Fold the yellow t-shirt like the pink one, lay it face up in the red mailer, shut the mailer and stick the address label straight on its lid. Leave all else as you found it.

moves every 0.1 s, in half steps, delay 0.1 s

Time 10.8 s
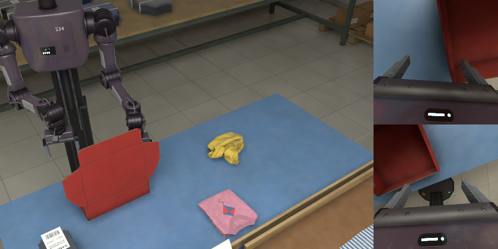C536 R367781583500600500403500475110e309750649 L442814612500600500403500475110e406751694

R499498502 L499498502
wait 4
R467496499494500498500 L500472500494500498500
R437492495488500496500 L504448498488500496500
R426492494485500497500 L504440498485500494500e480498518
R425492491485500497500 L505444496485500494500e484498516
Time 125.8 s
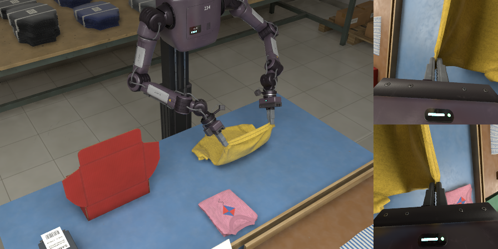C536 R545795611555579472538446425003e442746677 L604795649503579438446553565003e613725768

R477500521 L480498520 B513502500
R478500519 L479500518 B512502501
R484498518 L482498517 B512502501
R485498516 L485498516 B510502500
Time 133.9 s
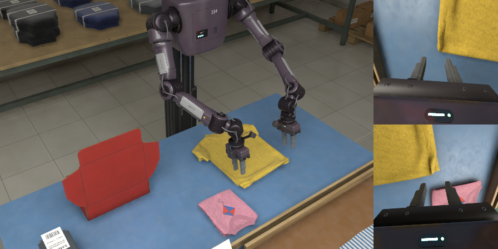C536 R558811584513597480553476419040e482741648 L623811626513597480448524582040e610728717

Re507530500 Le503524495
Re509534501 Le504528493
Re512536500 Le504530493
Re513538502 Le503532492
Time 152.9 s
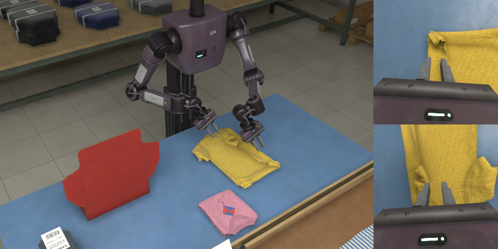C536 R536811649551585492424541449025e436771695 L590812625547586483421533448020e588763709

R474490438486504515500 L524482559486502517500e503540588
R474490433483504515500e511504438 L527482561487502516500e496534590
R475490432483502515500e496492414 L531482566487500516500e486530588
R473490428486502515500e487480403 L534482569486500517500e472526587
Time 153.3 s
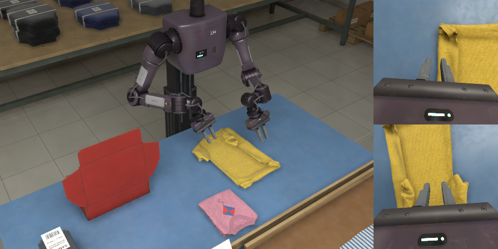C536 R531808635541589481419526447025e439773684 L595808638536590474417517447020e588773729

R472490422486502515500e484470404 L536482573488500518500e454524585
R472492422483502515500e484464411 L541484577487500516500e427520572
R477494440488502511500e488470435 L535488563491500511500e430514545
R489496474e496486469 L517494533e465504518
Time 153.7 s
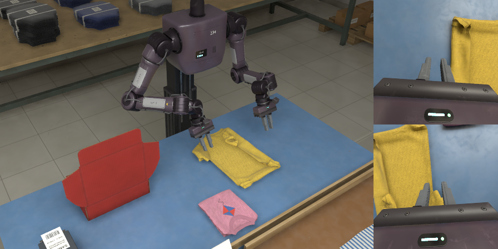C536 R524807617531590470417510446025e435766664 L604804654524591465416501446020e576778747

R498498496499500502500 L505498508e494498501
L502500501e505500496
Le503498495
R501498503
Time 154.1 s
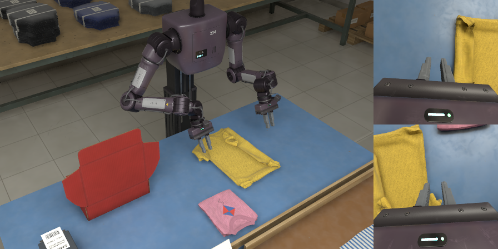C536 R524806615529590469416509446025e434765660 L605804656523591465416500446020e571779750

hold
L499498502499500502500
hold
hold
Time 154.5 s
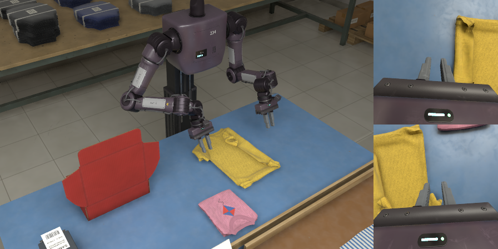C536 R524806616529590469416509446025e434765660 L605804656522591464416499446020e571779749

R521510485503500502500e522496466 L469506511502500501503
R542520468506500506503e544490436 L439512520502500501505
R549522461506498506500e554486428 L431514522503500502500
R549522465507498507504e555484433 L431516522503500502508
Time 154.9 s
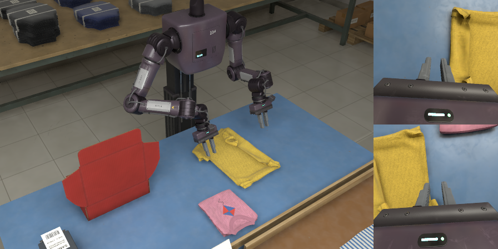C536 R530810611527592471416508446025e439763653 L596806659522591465416500446020e572778754

R545522465507500507500e562492452 L428514520503500502500
R546520463507500504500 L428514522503500502500
R547520464507498504500 L431514522
R547520464507498507500 L431514522503500502505
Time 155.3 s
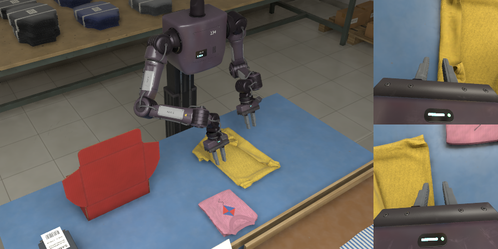C536 R540815602523595477416507446029e452762642 L581809663521592468416500446028e575777760

R547522464507500507500 L430514519
R547522464506500506503 L428514520502500504500
R546520463506500506500 L429514521502500504500
R543518466506500506500 L435512520503500502500
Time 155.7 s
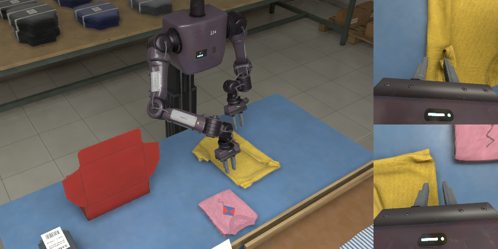C536 R551820593518597483416506446029e468760637 L565812667519593470416500445033e580776761

R526510481 L461508513
L487502506502502501503
R499498502500500500500
L498498503499500502500
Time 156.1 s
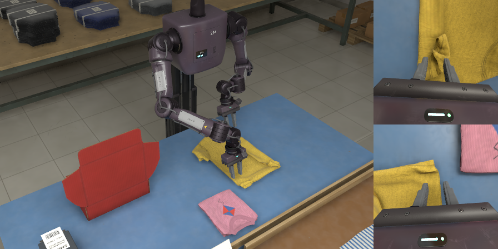C536 R556823589515598485416505446032e477757634 L558814669519594472416500446033e581776760

R499498502 L499500502
hold
hold
hold
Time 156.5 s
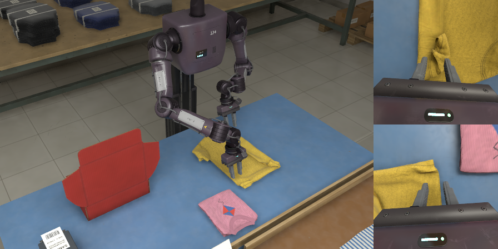C536 R556823589515598485416505446032e477757634 L558814669518594471416499446036e581776760

hold
hold
hold
L498500499
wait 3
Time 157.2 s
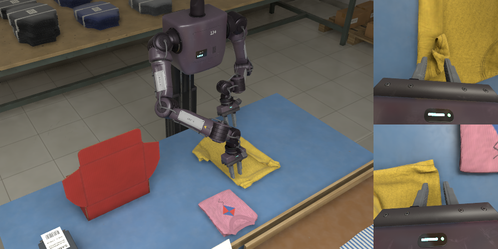C536 R556823589515598485416505446032e477757634 L558814669518594471416500446036e581776760

L503504507495500511497
L506510509489500521500
L508512510486502525500e567472529
L511512509487502527496e575464527
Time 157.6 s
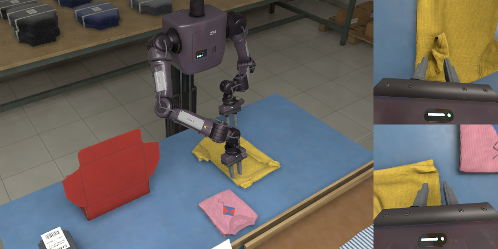C536 R556823589515598485416505446032e477757634 L559815670509594466417488446033e586774764

L508512510487502527500e573456535
L506510509487502527500e559454541
L505508510487502527500e542458542
L505508510488502526500e530462541
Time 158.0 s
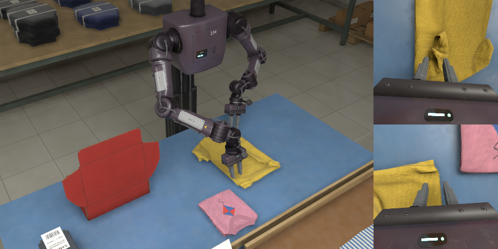C536 R556823589515598485416505446032e477757634 L561818671489590458421466449030e602765771

L506510509488502526500
L509510508485500526496
L509508508485500526500
L506506509489502524500
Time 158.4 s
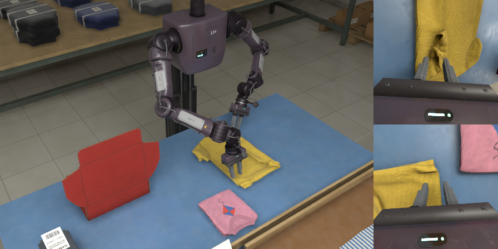C536 R556823589515598485416505446032e477757634 L563820673471581449429446454030e607757781

L503502507493502515500
hold
L497500501
hold
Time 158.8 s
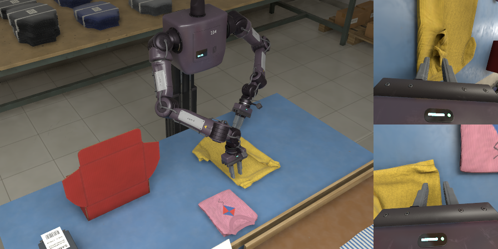C536 R556823589515598485416505446032e477757634 L564821674464576446434438457026e608753784

hold
hold
L497508498498500506500
L495516492496502509500
L495518490495504511500
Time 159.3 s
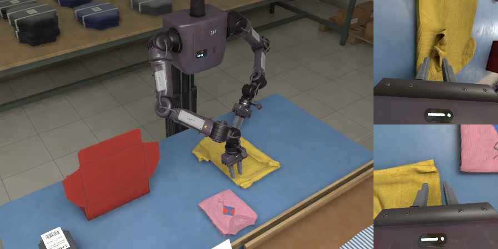C536 R556823589515598485416505446032e477757634 L563822674462575446435437458026e608754784

L492516490497504512497
L490514493497502512500
L490510493495502511500
L488508492
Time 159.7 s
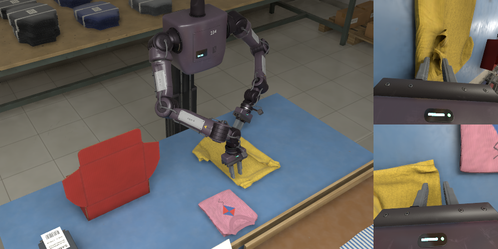C536 R556823589515598485416505446032e477757634 L562826671454570445440430461026e606757782

L488506490
L486506489
L483504489
L480502490
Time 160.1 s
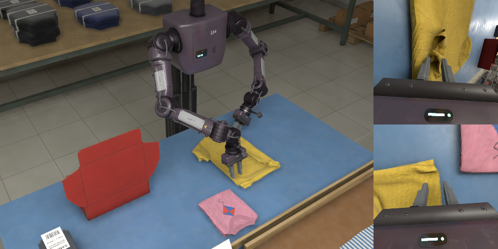C536 R556823589515598485416505446032e477757634 L560828669452568444442428462023e604759780

L480502490
L487500494
hold
hold
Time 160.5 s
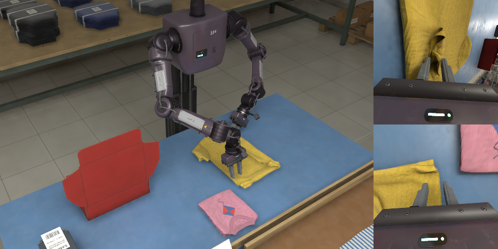C536 R556823589515598485416505446032e477757634 L556828667452568444442428462023e602762778

hold
L499498502500500500495
hold
hold
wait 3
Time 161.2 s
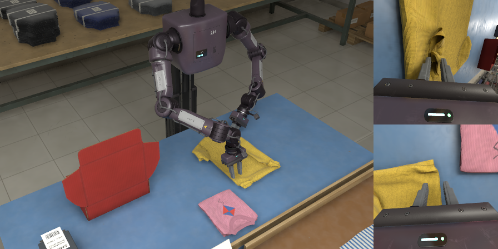C536 R556823589515598485416505446032e477757634 L556828667452568444442428462018e602762778

L499500502500500500494
hold
hold
hold
L499498502500500500496
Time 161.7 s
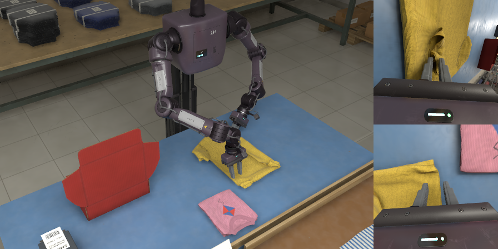C536 R556823589515598485416505446032e477757634 L556828667452568444442428462012e602762778

hold
hold
hold
L498500499500500500495
hold
